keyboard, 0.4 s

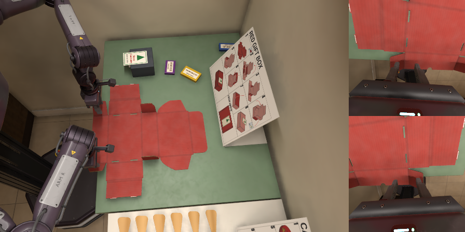R -307 969 309, 0 100 10, 8 10 -99, 48. L -325 969 535, 2 100 -9, 8 -9 -99, 40. Base. Camera 1055, 0 89 45, 100 0 0

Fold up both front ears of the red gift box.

R> a5 f19 s35 i1 z3 L> a10 f19 w32 k1 z10
